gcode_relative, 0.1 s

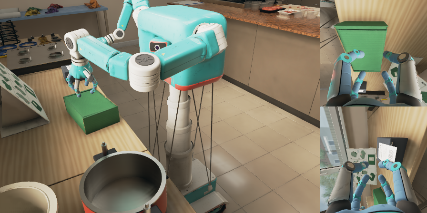R 303 -528 153, 94 -3 -34, -21 72 -66, 35, tips 0 -24 123, 24 0 123, 0 24 123, -24 0 123. L 481 31 176, 4 -26 -96, 62 77 -18, 60, tips 0 37 123, 36 0 124, 0 -37 123, -37 0 123. Base. Camera 650 982 607, -41 -76 -50, -87 50 -4

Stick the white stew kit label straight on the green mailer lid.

T1 G91 G1 X-2.8 Y-2.8 Z-0.6 A0.0 B0.0 C0.0 S35.5
T2 G91 G1 X0.0 Y0.0 Z0.0 A0.0 B0.0 C0.0 S60.4
